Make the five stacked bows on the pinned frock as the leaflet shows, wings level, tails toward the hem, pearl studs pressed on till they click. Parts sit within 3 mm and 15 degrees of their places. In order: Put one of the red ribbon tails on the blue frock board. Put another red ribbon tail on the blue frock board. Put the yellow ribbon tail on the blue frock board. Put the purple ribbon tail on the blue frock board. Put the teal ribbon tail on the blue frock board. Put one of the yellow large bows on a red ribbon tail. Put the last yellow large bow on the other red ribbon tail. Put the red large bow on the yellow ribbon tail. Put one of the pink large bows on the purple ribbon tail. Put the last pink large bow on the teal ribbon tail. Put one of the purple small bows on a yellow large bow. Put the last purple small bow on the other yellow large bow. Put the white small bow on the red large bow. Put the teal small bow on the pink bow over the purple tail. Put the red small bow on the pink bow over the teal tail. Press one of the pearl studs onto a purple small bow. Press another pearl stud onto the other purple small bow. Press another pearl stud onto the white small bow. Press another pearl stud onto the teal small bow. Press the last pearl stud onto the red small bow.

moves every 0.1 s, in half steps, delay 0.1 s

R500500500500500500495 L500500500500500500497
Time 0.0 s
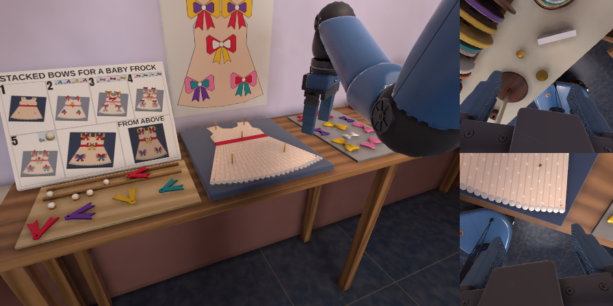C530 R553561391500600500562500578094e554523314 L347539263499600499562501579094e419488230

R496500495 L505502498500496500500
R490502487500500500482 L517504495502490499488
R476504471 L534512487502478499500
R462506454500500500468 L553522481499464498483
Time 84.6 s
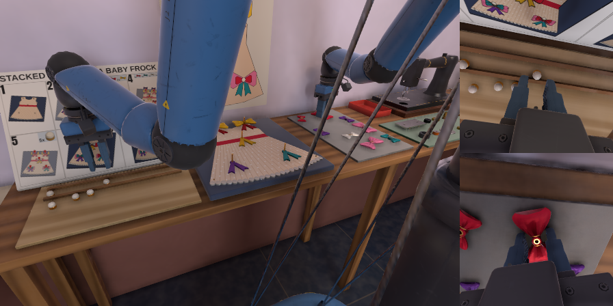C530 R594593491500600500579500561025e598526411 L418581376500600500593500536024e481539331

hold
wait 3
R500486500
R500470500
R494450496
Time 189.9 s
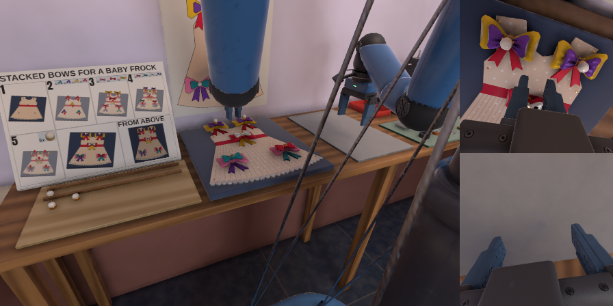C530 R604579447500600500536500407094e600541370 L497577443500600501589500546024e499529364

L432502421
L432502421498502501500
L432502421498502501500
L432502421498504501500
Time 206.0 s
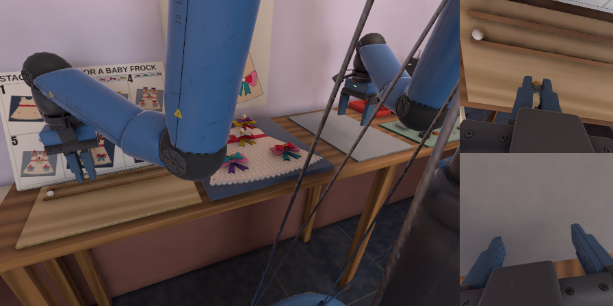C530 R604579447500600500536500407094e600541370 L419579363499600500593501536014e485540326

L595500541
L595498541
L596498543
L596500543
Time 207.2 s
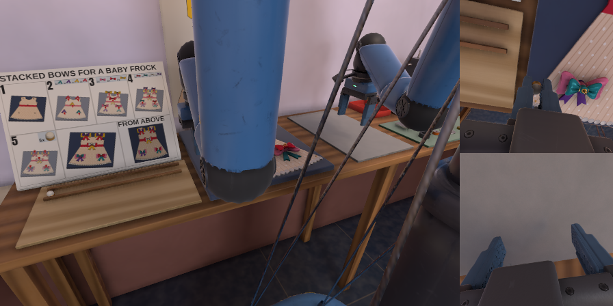C530 R604579447500600500536500407094e600541370 L482578390499600500593501536014e501542316

L557500525
L533498516
L517500508
hold
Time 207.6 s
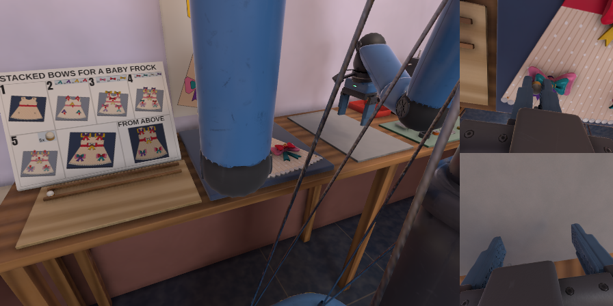C530 R604579447500600500536500407094e600541370 L492577395500600500593500536014e500542319

L500500500
hold
L502500499
L511506500
L523512498
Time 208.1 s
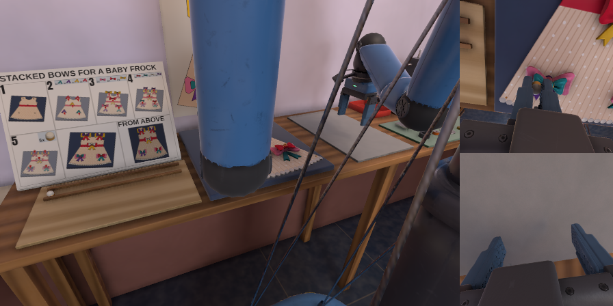C530 R604579447500600500536500407094e600541370 L493577395500600500593500536014e500542319

L531514495
L531516497
L520514500
L506510499
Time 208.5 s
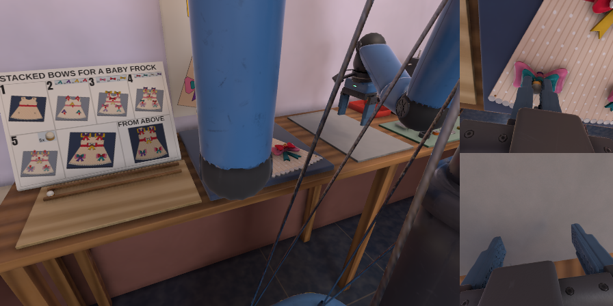C530 R604579447500600500536500407094e600541370 L499581394500600500593500536014e500542317

L500508500
L500508500
L500508500
L500508500
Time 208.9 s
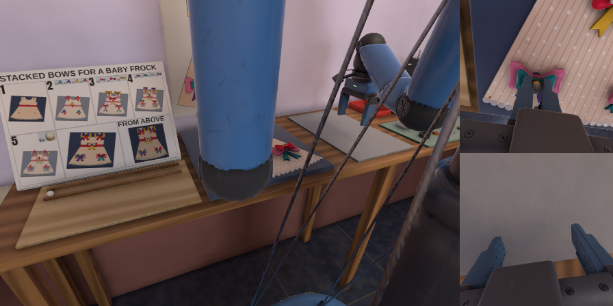C530 R604579447500600500536500407094e600541370 L500583394500600500593500536014e500542317

L500508500
L500510500
hold
hold
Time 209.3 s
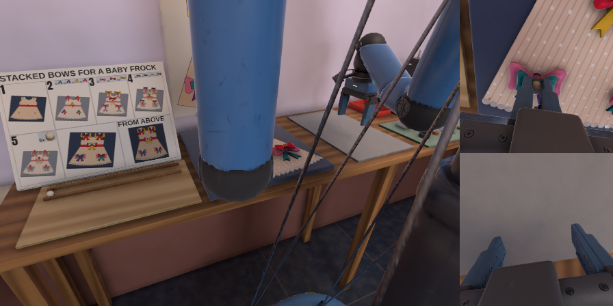C530 R604579447500600500536500407094e600541370 L500583394500600501593500536014e500541316

L500506500
L500502500
hold
hold
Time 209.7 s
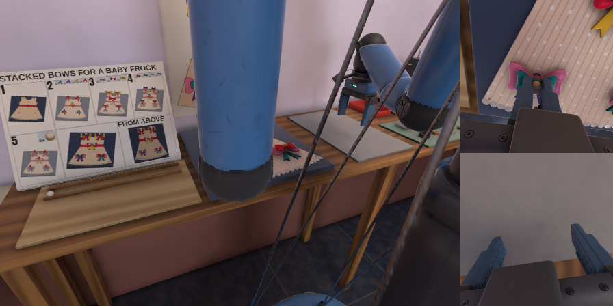C530 R604579447500600500536500407094e600541370 L500583394500600500593500536014e500542316

L500500500
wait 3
L500500500500500500514
L500500500500500500510
hold
hold
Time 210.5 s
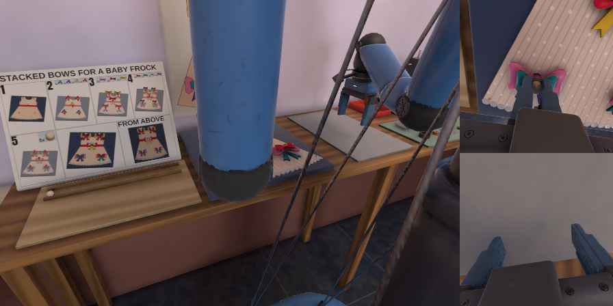C530 R604579447500600500536500407094e600541370 L500583394500600500593500536024e500542316

hold
hold
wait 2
L500488500
L496476500
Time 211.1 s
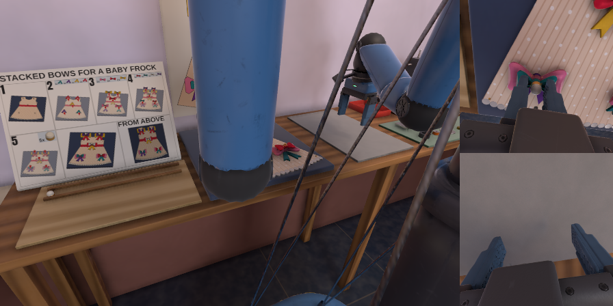C530 R604579447500600500536500407094e600541370 L500583394500600500593500536024e500542316

L471472493
L443476484
L419486479
L404494475
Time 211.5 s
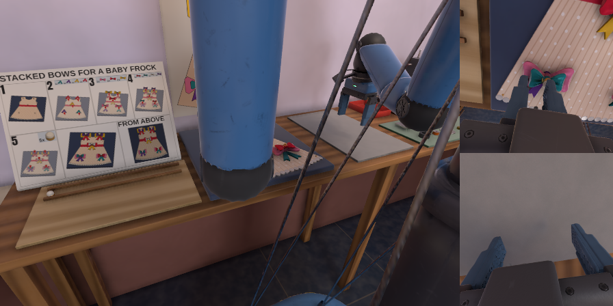C530 R604579447500600500536500407094e600541370 L491578392500600500593500536024e501542316

L397500471
L397500471
L398500473
L398500473
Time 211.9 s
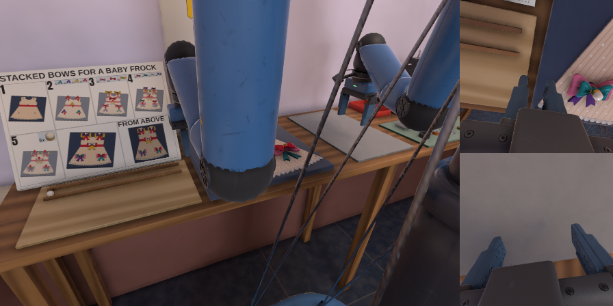C530 R604579447500600500536500407094e600541370 L471577387501600500593499536024e501542317

L396500474
L396500472
L396500472501500502500
L396500474
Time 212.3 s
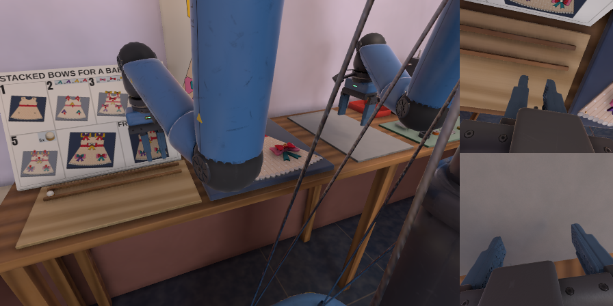C530 R604579447500600500536500407094e600541370 L449577381501600500593499536024e497541322

L398502473
L397502471
L396504472
L396508474
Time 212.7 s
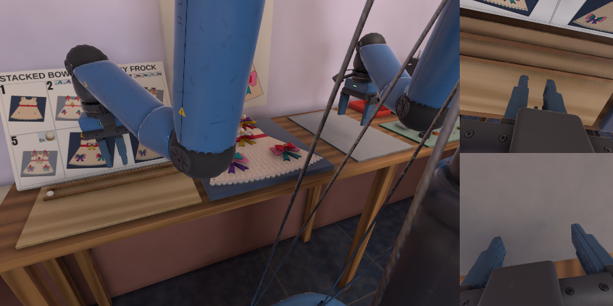C530 R604579447500600500536500407094e600541370 L426578374501600500593499536024e487540328

L398508473
L398508473
L404508475
L415506476
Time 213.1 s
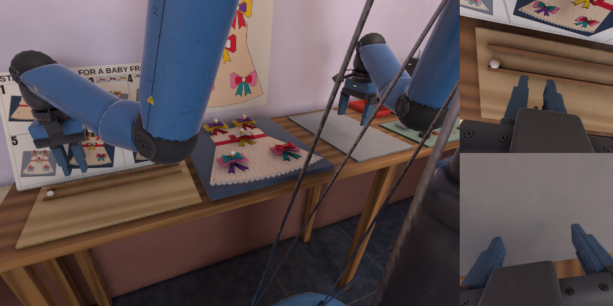C530 R604579447500600500536500407094e600541370 L404580368501600500593499536024e472536333

L438504484
L463502490
L483500497
hold
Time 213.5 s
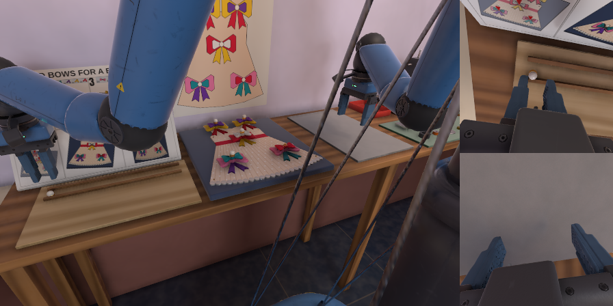C530 R604579447500600500536500407094e600541370 L389581365501600500593500536024e462531334

hold
hold
L500512500
L500524500
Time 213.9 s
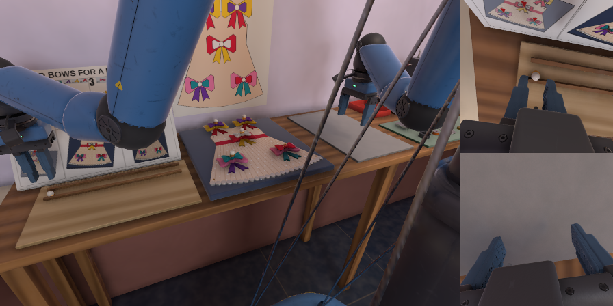C530 R604579447500600500536500407094e600541370 L389581365500600500593500536024e462531334

L502530499
L502530499
L500530500
L500528500
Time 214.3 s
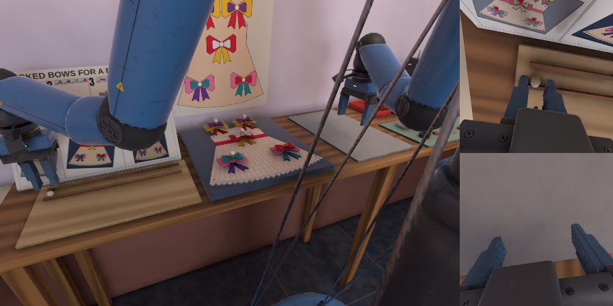C530 R604579447500600500536500407094e600541370 L389588365500600500593500536024e462532334

L500524500
L500520500
L500510500
hold
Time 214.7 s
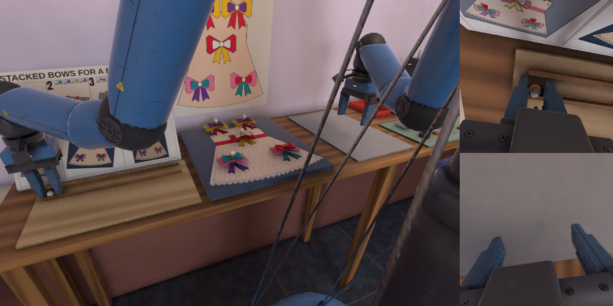C530 R604579447500600500536500407094e600541370 L389593365500600500593500536024e462532334

hold
L500500500500500500476
hold
L500498500
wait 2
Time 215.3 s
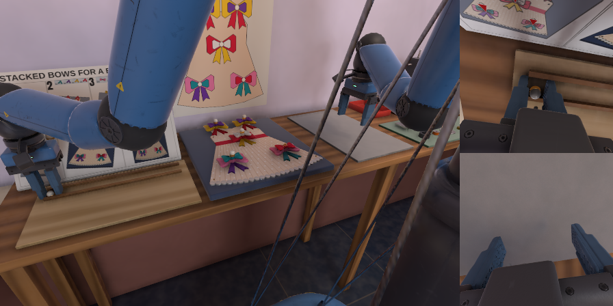C530 R604579447500600500536500407094e600541370 L389593365500600500593500536023e462532334

hold
hold
hold
L500488500
L502472499
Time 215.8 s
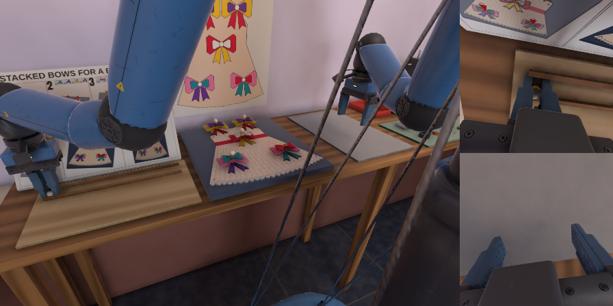C530 R604579447500600500536500407094e600541370 L389592365500600500593500536014e462532334

L507450501
L518436505
L547450516
L578476527
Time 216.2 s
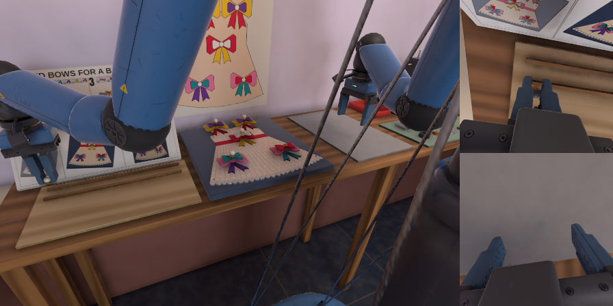C530 R604579447500600500536500407094e600541370 L394581366500600500593500536014e466533334

L595492532
L600498532
L600500532
L601500534
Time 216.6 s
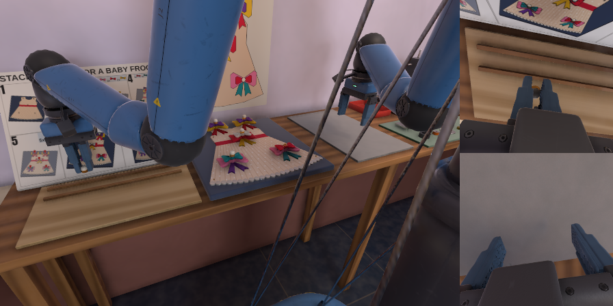C530 R604579447500600500536500407094e600541370 L413580373499600500593501536014e477537332

L601500534
L600500532
L600500532
L601500534
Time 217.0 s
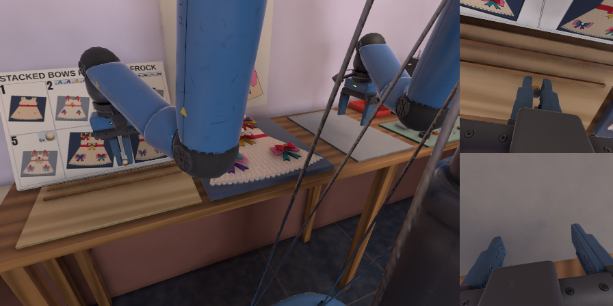C530 R604579447500600500536500407094e600541370 L435579380499600500593501536014e490540328

L601498534
L602498533
L601500534
L600500532
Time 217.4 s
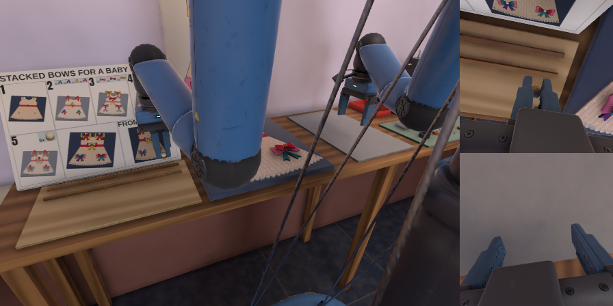C530 R604579447500600500536500407094e600541370 L457579387499600500593501536014e497541323

L600500532499500498500
L601500534
L601498534
L601498534
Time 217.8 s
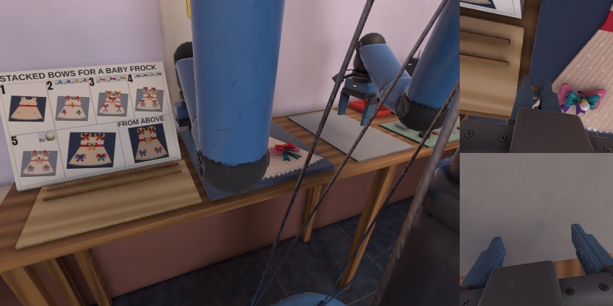C530 R604579447500600500536500407094e600541370 L479579394499600500593501536014e500542321

L601498534
L601498534
L601500534
L602500533
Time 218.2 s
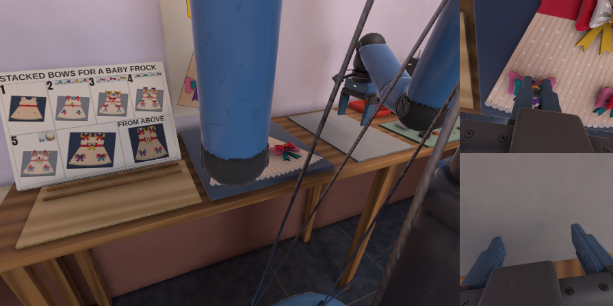C530 R604579447500600500536500407094e600541370 L501578402499600500593501536014e500541324

L602498533
L600498532
L593498531
L583498529
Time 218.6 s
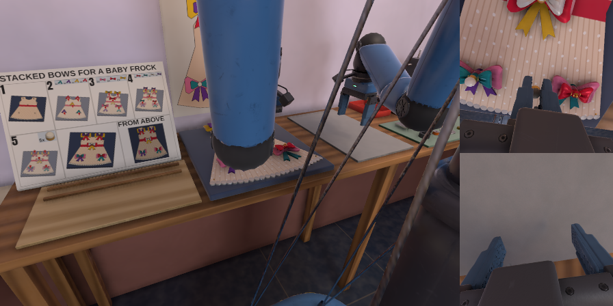C530 R604579447500600500536500407094e600541370 L525578409499600500593501536014e505540335

L562498521
L537498514
L516498506
L504500500
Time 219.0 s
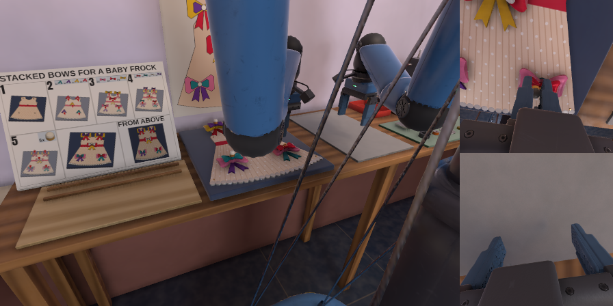C530 R604579447500600500536500407094e600541370 L535578413500600500593500536014e508539340

hold
L500500500
L502500499
L506504499
L512510497
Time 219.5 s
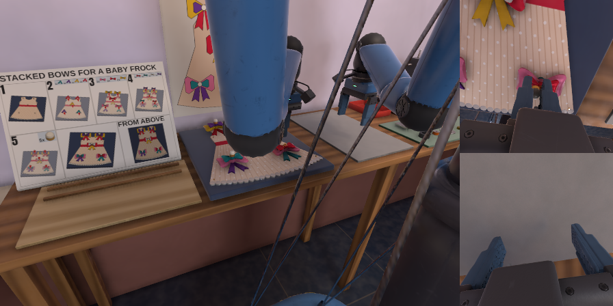C530 R604579447500600500536500407094e600541370 L535578413500600500593500536014e508538340

L517514495
L516516493
L511514495
L504510498
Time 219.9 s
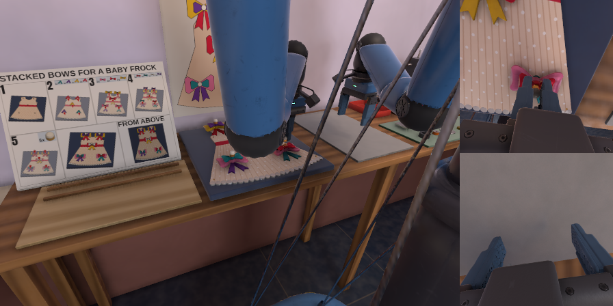C530 R604579447500600500536500407094e600541370 L538581412500600500593500536014e509539339

L500508500
L498506501
L500508500
L500508500
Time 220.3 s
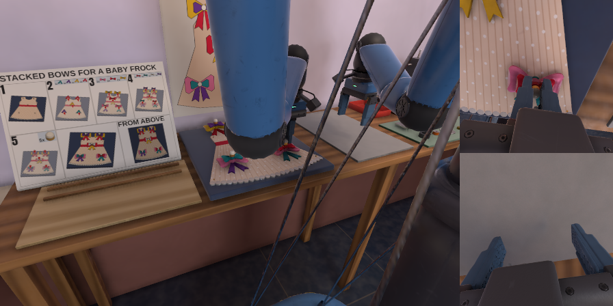C530 R604579447500600500536500407094e600541370 L538583412500600500593500536014e509539339

L500508500
L501510502
hold
hold
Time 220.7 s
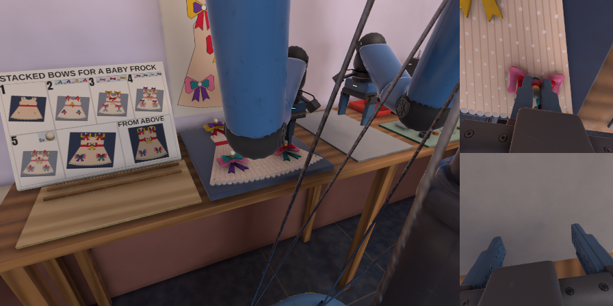C530 R604579447500600500536500407094e600541370 L538583411500600500593500536014e509539339

L501506502
L501502502
hold
hold
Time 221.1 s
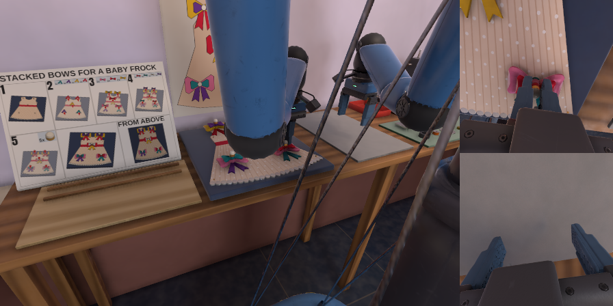C530 R604579447500600500536500407094e600541370 L538583411500600500593500536014e509539339

L500500500
hold
hold
hold
